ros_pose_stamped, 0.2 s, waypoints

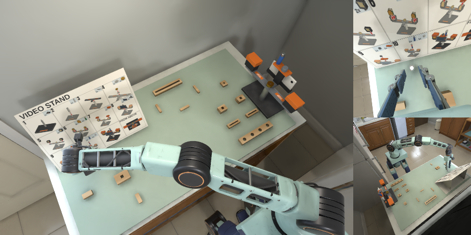R 596 502 74, 34 0 -94, 0 -100 0, 42. Base. Camera 169 357 987, 40 -25 -88, -52 -85 0
pose: {position: {x: 0.5958, y: 0.5022, z: 0.0735}, orientation: {x: 0.985, y: -0.002, z: 0.174, w: 0.000}}
gripper: {position: 0.0425}
base: {forward: 0.0000, left: 0.0000, turn_left: 0.000}

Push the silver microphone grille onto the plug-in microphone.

pose: {position: {x: 0.6008, y: 0.5025, z: 0.0625}, orientation: {x: 0.985, y: -0.002, z: 0.174, w: 0.000}}
base: {forward: -0.0001, left: 0.0000, turn_left: 0.000}
